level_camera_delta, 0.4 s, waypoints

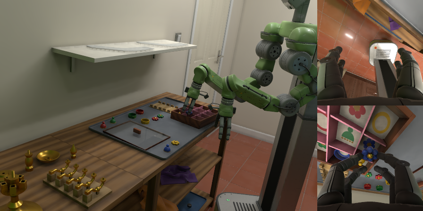R 231 576 1634, -22 97 3, -15 0 -99, 31, tips 18 -23 147, 18 24 147, -18 17 145, -18 -16 145. L 384 571 1352, 0 100 0, 4 0 100, 126, tips 18 74 147, 18 -74 147, -18 -74 147, -18 74 147. Base. Camera 657, 4 33 94, 99 -11 0

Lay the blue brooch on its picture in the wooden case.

R500504502500498500486t500506498i500492498m500500500r500500500 L500501501500500500500 B500501500
